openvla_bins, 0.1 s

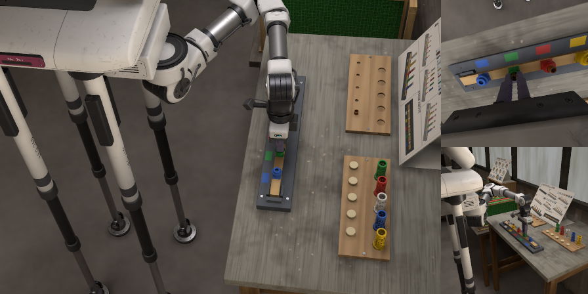R 160 -6 1782, 7 62 78, 16 -78 60, 11. Base. Camera 2352, -7 -62 -78

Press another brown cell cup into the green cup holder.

128 128 128 128 128 128 1 128 128 128
